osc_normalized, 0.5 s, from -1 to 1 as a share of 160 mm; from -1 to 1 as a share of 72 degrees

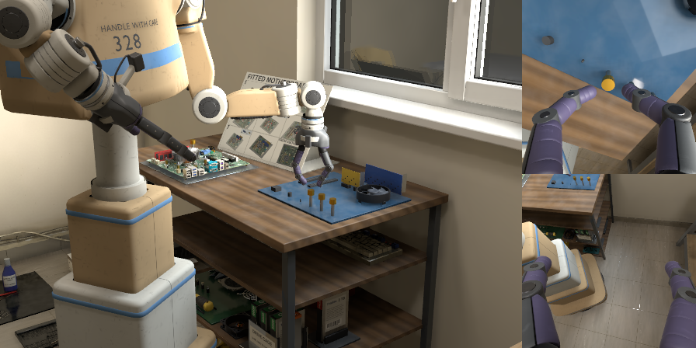R 324 -312 369, 19 74 -65, 93 -35 -12, 126, tips 0 -74 146, 0 74 147. L 325 422 80, 0 0 -100, 100 0 0, 28, tips 0 23 146, 0 -22 146. Base. Camera 921 -1224 651, -39 87 -30, 91 41 -1

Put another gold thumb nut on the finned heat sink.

[0.000, 0.000, 0.000, 0.000, 0.000, 0.000, -1.00, 0.000, 0.000, 0.000, 0.000, 0.000, 0.000, -0.013, -0.004, -0.095, 0.000, 0.000, 0.000, 0.55, 0.000, 0.000, 0.000, 0.000, 0.000, 0.000, 0.000, 0.000, 0.000]
